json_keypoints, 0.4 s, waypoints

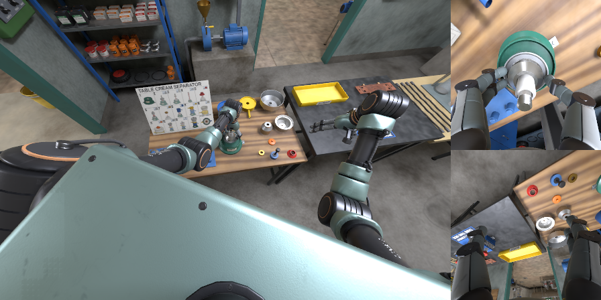R 607 -262 334, 27 3 -96, -9 100 0, 126, tips 0 -75 146, 12 74 147, -12 74 147. L 576 172 111, 0 1 -100, -17 -99 -2, 61, tips 0 40 145, 12 -38 146, -12 -39 147. Base. Camera 114 23 872, 42 17 -89, 37 -93 0
{"right": {"points": [575.2, -265.8, 449.9, 614.3, -335.2, 334.1, 600.7, -189.7, 334.6], "thumb": [0.0, -74.9, 145.6], "index": [11.5, 73.7, 146.7], "middle": [-11.5, 73.7, 146.7]}, "left": {"points": [576.1, 170.4, 230.6, 569.7, 132.0, 110.0, 583.2, 212.3, 111.2], "thumb": [0.0, 39.7, 145.5], "index": [11.5, -38.4, 146.4], "middle": [-11.5, -39.3, 146.7]}, "base": [0.0, 0.0, 0.000]}

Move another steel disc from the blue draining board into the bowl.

{"right": {"points": [575.1, -265.7, 450.0, 614.2, -335.0, 334.2, 600.6, -189.5, 334.8], "middle": [-11.5, 73.6, 146.8]}, "left": {"points": [561.8, 174.1, 250.3, 555.2, 135.2, 129.7, 569.0, 216.5, 130.9], "thumb": [0.0, 40.2, 145.5], "index": [11.5, -38.9, 146.4], "middle": [-11.5, -40.1, 146.7]}, "base": [-0.1, 0.1, 0.000]}
